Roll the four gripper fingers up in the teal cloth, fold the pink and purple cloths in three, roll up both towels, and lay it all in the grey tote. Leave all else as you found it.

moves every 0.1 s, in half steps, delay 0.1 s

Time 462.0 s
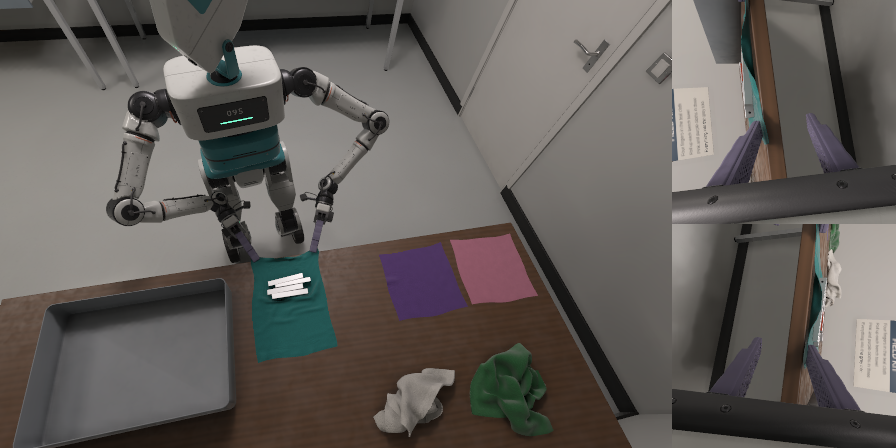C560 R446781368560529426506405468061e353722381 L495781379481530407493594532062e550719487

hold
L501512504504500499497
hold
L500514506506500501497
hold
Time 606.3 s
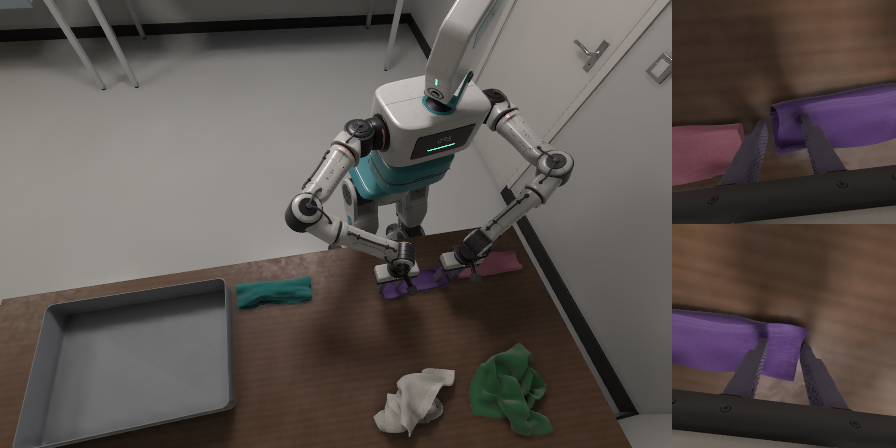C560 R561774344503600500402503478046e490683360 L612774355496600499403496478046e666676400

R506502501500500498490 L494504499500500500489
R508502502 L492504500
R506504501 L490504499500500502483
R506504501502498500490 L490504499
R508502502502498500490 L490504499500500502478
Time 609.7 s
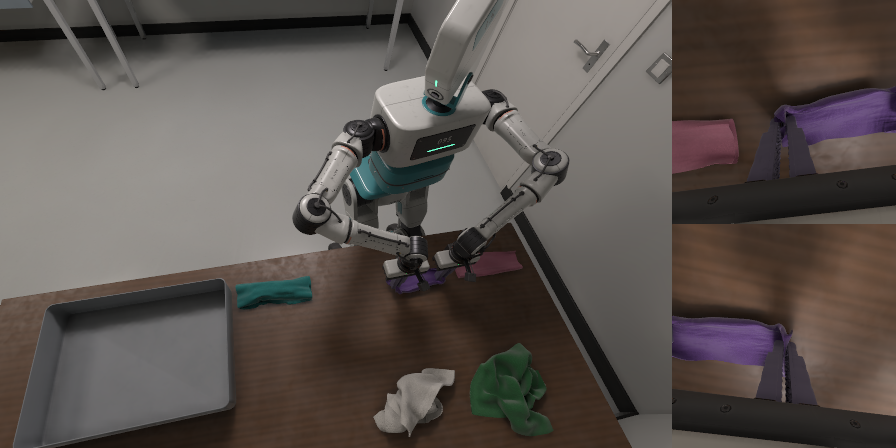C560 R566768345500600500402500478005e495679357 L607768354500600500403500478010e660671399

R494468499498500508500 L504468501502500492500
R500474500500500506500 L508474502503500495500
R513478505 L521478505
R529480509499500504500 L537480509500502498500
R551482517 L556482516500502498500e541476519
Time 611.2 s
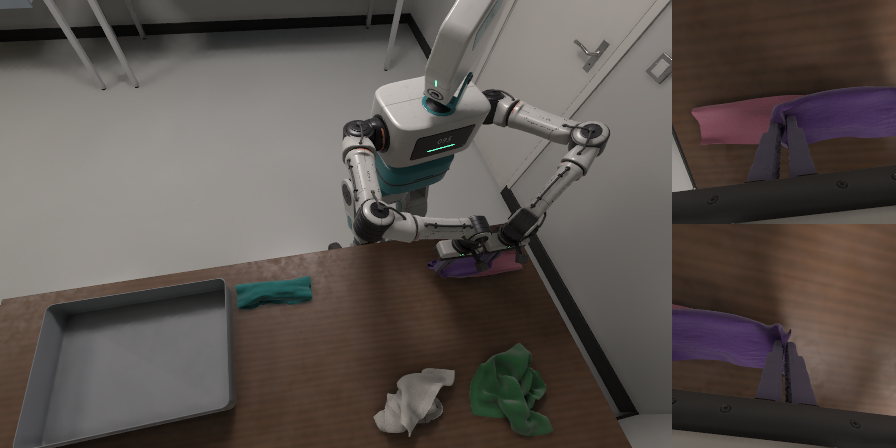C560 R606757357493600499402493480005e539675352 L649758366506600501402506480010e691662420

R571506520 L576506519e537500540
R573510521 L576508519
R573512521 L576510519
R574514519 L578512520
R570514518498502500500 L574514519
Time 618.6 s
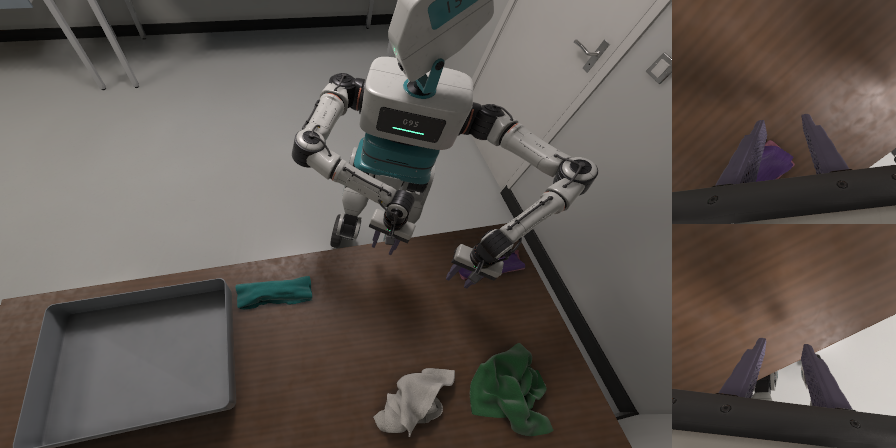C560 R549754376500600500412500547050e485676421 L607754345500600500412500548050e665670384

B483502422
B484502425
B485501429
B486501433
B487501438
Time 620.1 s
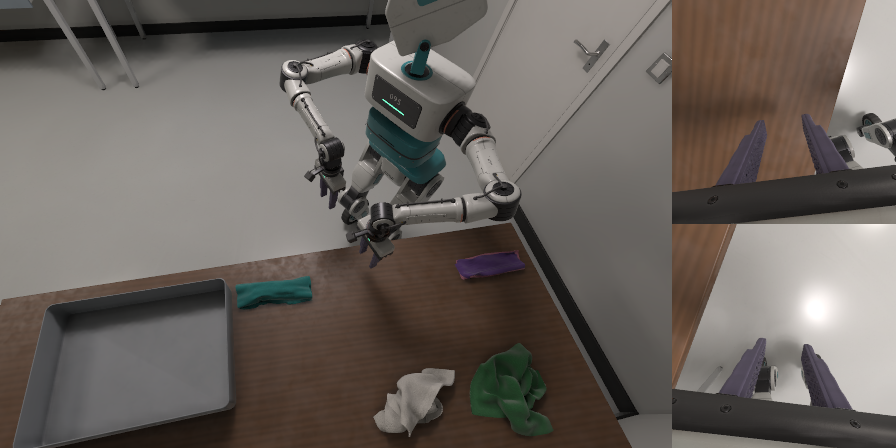C560 R507754419499600500449500586050e474676485 L541754362500600500449500586050e614670366

R497502497500500498500 B538500500
R495504497 B549500500
B556500500
B559500500
B559500500
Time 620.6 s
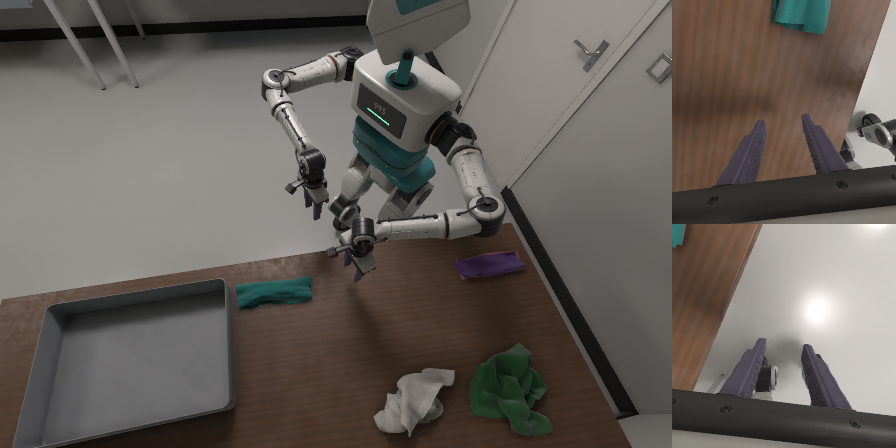C560 R489754402500600500448500586050e454676467 L523754346500600500448500586050e594670348

B555500500
B547500500
B536500500
B524500501
B510500501
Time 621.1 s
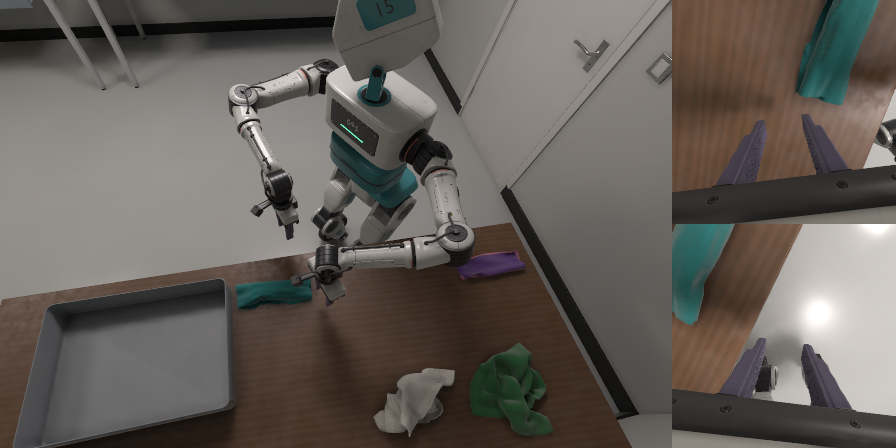C560 R469754384500600500448500586050e436676451 L504755328500600500448500586050e577670332

B502500504
B501501512
B503501522
L501502496 B506500531
B508500540
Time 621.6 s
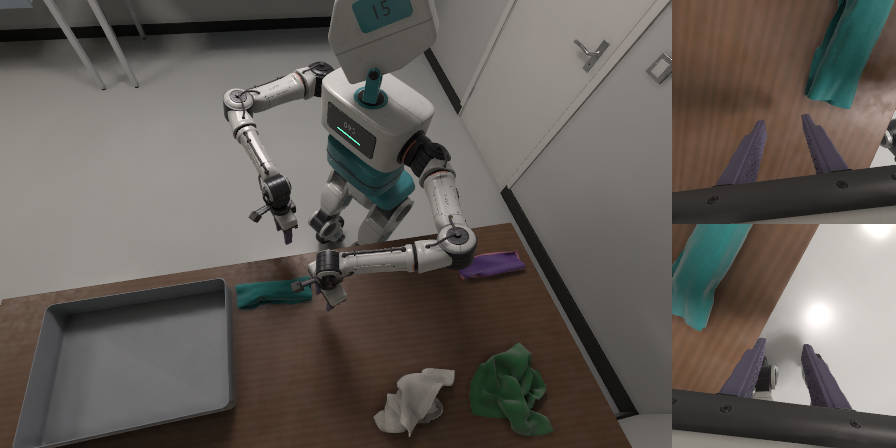C560 R472754379500600500444500583050e436676443 L509754324500600500444500583050e584670333

R502500500 L502500500 B510500548
R502500499 B511500555
B512501561
B512501567
L502500500 B513501572
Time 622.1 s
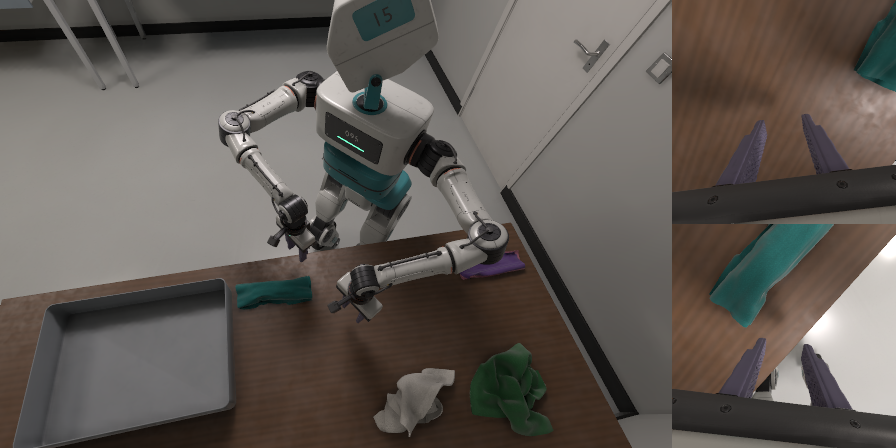C560 R487754361500600500428500570050e439676414 L534754315500600500429500570050e607670339

B514501576
B515501578
B515501580
R502500500 B515501580
B514501579
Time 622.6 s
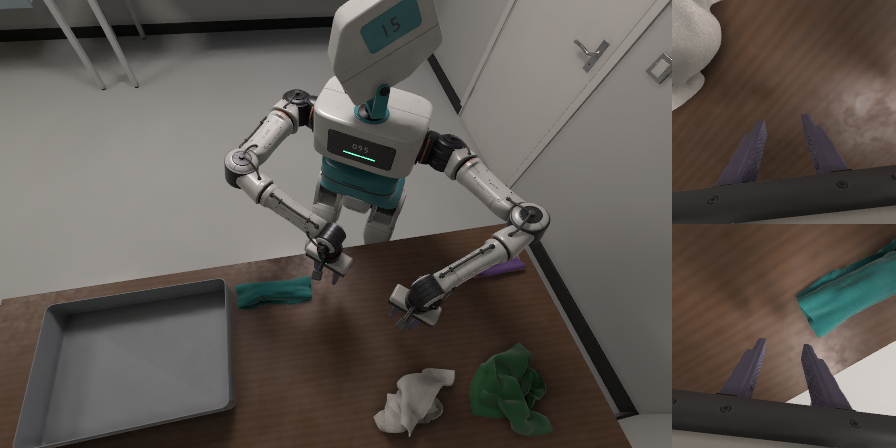C560 R514754342500600500411500546050e453676378 L573754312500600500411500546050e636670356

B514501577
B514501574
B513501569
B512501564
B511500558
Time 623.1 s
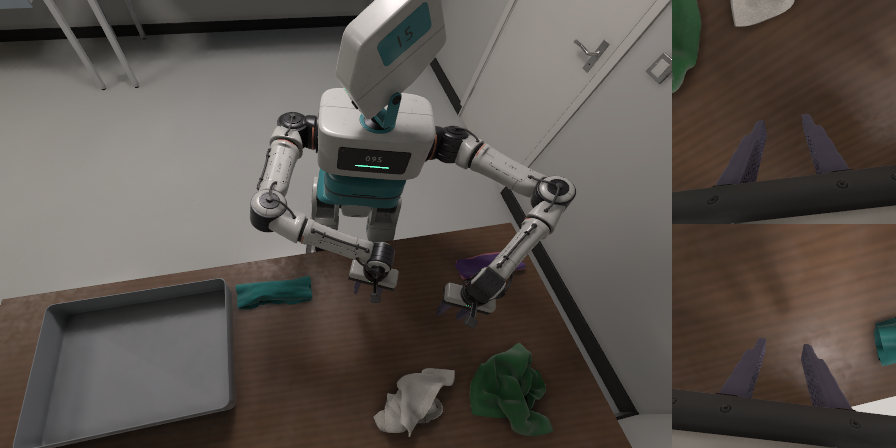C560 R544754331500600500402500519050e475676349 L609754319500600500402500519050e657670379

R498500500 B509500552
B508500544
B506501535
L499500498 B505500526
B503500517
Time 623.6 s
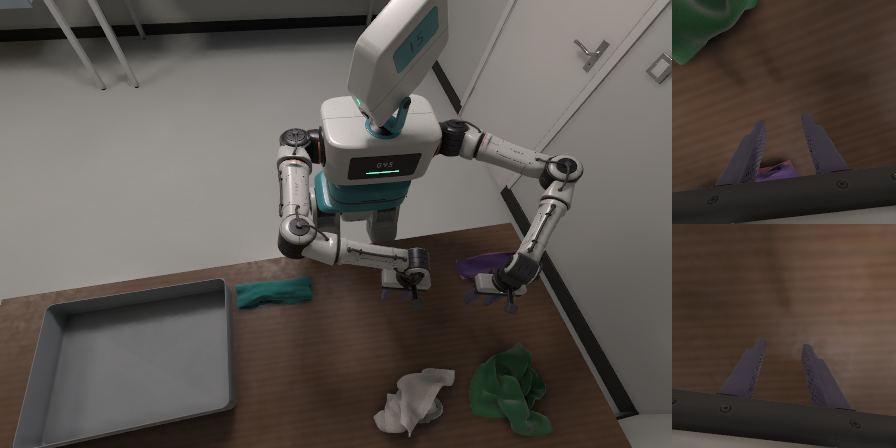C560 R563754329500600500400500502050e490676336 L630754329500600500400500502050e665670394

R498500500 B502500508
L498500500
hold
hold
hold
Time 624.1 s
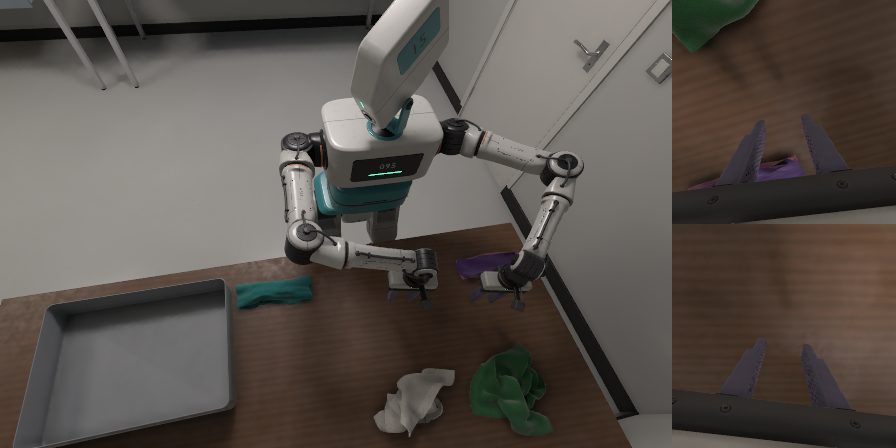C560 R565754329500600500400500500050e491676335 L632754330500600500400500500050e665670395

R495496488498488501500 L494496492499510498500
R489494477495476505500 L485494484495518495500
R486492472495474505500 L483492479495522495500
R486492474495472505503 L485492480495522495503
R486492474493472504500 L485492480496522493500
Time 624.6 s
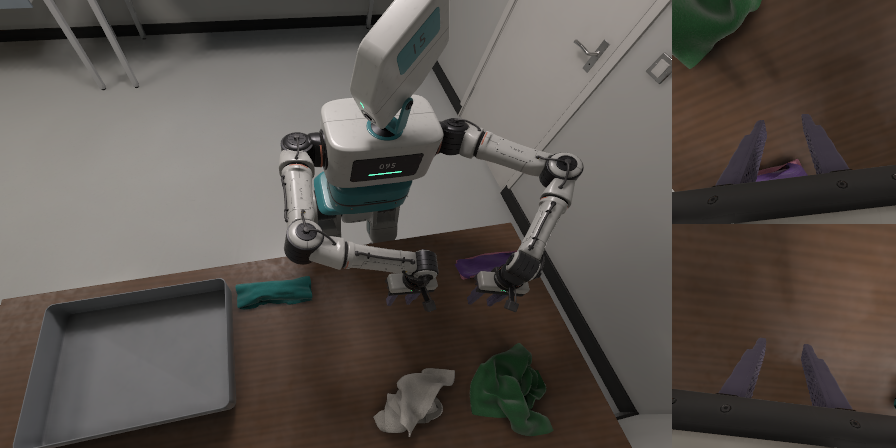C560 R563753324497600497401497483050e491675335 L629753326503600497401503513050e663669392

R488492474492472506500 L482492481494524492500
R488492472492470506500 L483490479493524494500
R488492472492470506500 L485492480495522495500
R486492472492470506500 L485492480495522495500
R486492472495468505500 L484492482495524495500
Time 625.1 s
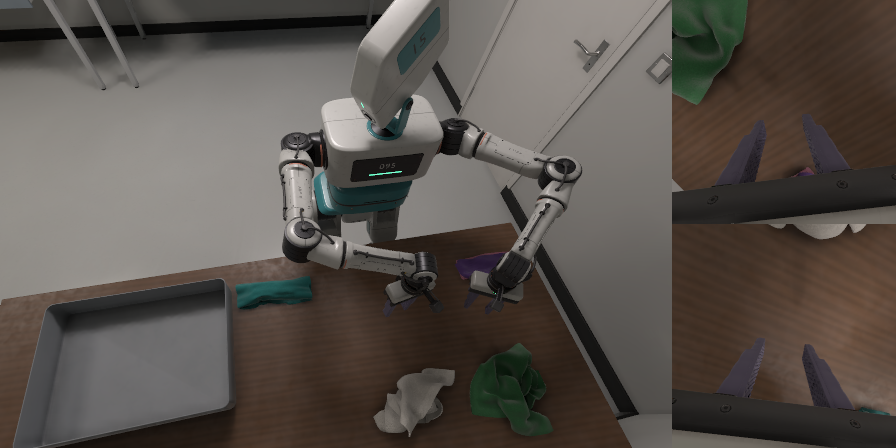C560 R560751317494599488410490457053e490673335 L624751321508599491407511534053e660668388

R488492472495468505500e491486502 L482492481494524492500e486488488
R488490472492470506500 L483492479494524492500
R488490474492468506500 L485492480496524493500
R488492474492468506503 L483492479495524495503
R488492472492468506500 L483492479493524494500
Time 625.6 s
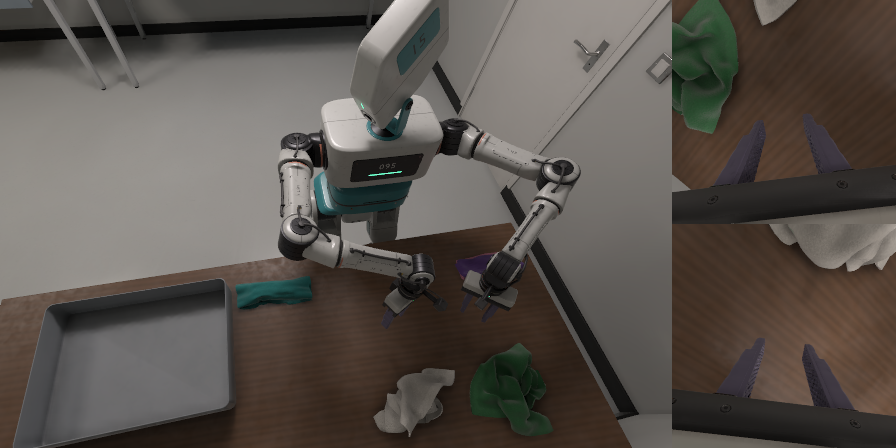C560 R556748310494598481429482432053e487671336 L620749315511598484418519554053e656666384

R489492470492468506500 L483490479493524494500
R488492472493468504500 L482490481493524494500
R488492472493468504500 L483492479494524492500
R490492475492468506500 L483492479496524493500
R490492473492468506500 L483492479495524495500
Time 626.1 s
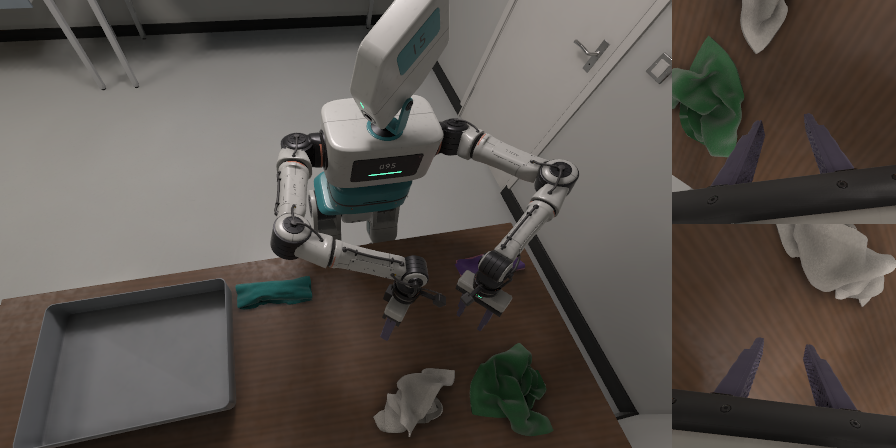C560 R553746302496596472454473416056e483670336 L615746310513596475434527570056e653665382

R490492473492470506500e483490502 L483492479495524495500e489490493
R488492472493470504503e481490501 L482492481493524494503
R490490475493470504500 L482490481494524492500
R490492475492470506500 L482492481496524493500
R490492473494470507500 L483492479495522495500
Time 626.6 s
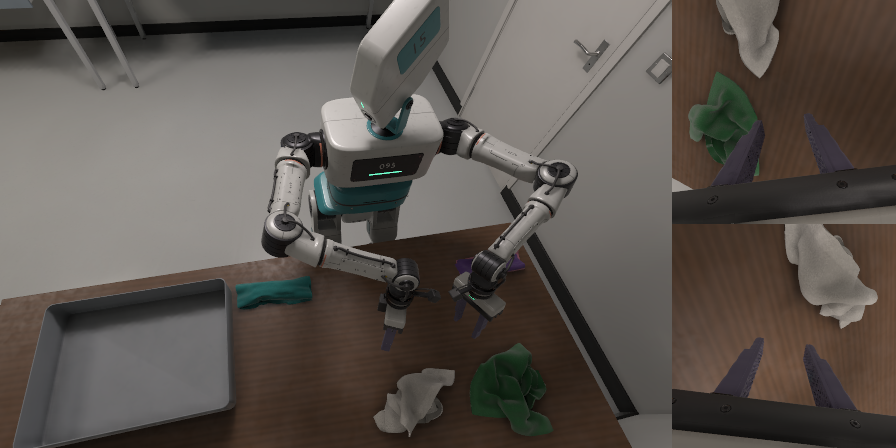C560 R550744295500593465482465408058e478668336 L610744304512594468454534582059e651663380

R490492473495470505500 L483492479495522495500
R490490473493472504500 L481492479493522494500
R490492475493472504500 L480492481493522494500
R490492475495472505500 L482492481495522495500
R491492477495476505500 L482490481495520495500
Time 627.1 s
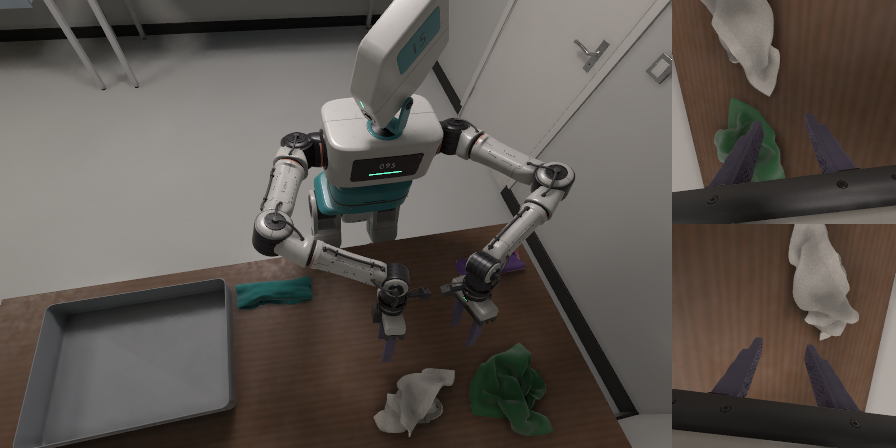C560 R548741287506591460510460409059e472668337 L605742299510591461474540588059e649663378

R494496484495486503500 L488494489497512497500
hold
L500500500500500500500
hold
L500500500500498500500
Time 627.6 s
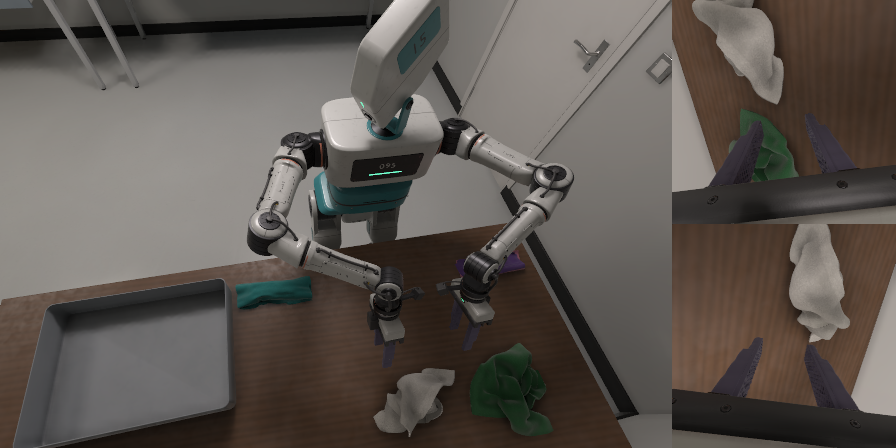C560 R547741284508591458519458411059e471668337 L603741296509591459481542589059e648663377

L502502500502488507500
L504502501504474516500
R500498502502500499500 L504502501506468518500
L501500502506468518500
L500502500504468517500e498500500
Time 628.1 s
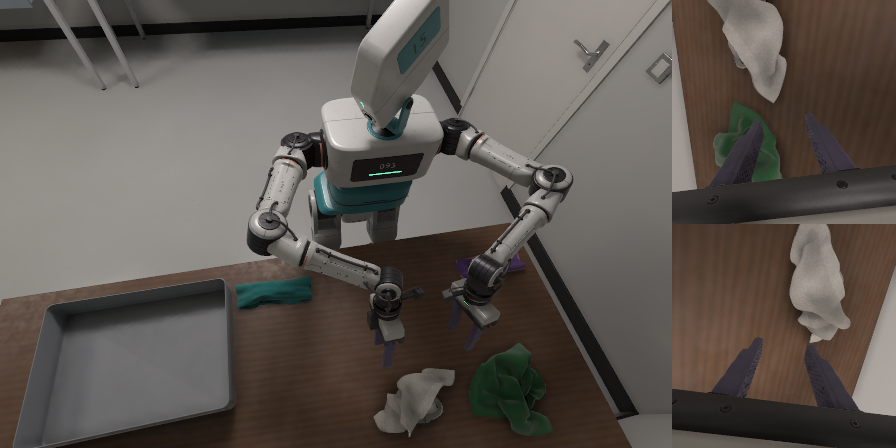C560 R547740285509591459518458411059e470668337 L603741297506593464457535583059e648665377

R498500501e495494503 L502502500506468518500
R496498501500498500500 L500502498506466518500
R495498503 L500502500506466518500
R497498503500500498500 L500504500506468518500
R498498501 L502502499504468517500
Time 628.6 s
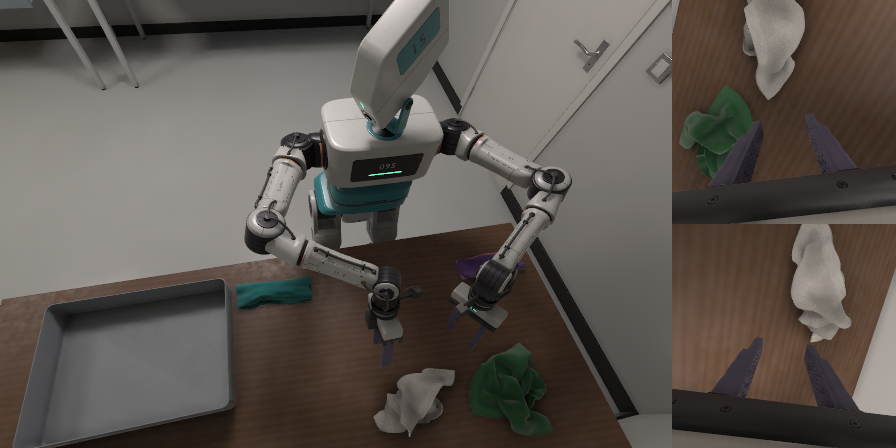C560 R546740285510591459519458411059e469668337 L603742297500595470428521566059e648666377

R495498503 L501502496504468517500
R495498503 L501504496506468518500
R493496502 L500504498506470518500
R493496502500498498500 L499502496504470516500
R493498504 L499502496504470516500
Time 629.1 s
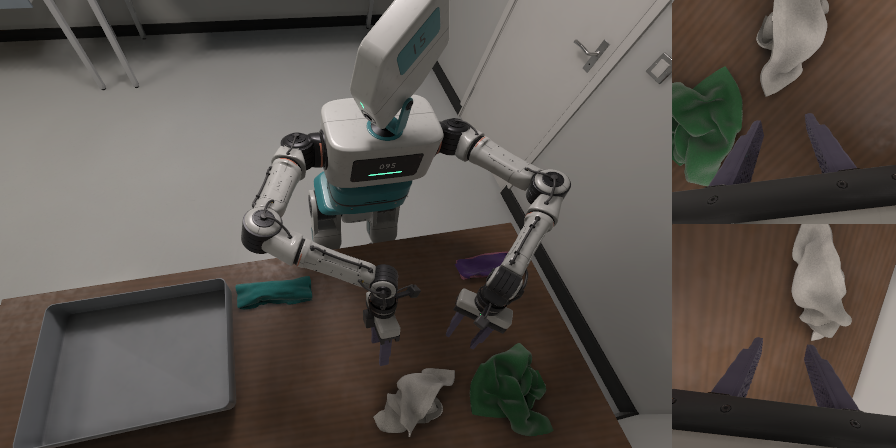C560 R544739286511591459519458411059e467667338 L604742296493596473409505542059e649669377

R493498504 L499504496504472516500e502502500
R493498504 L501504494504472516500
R493496504499500498500 L501504494504472516500
R491496504 L500506494504474516500
R491496504 L500504494503476513500
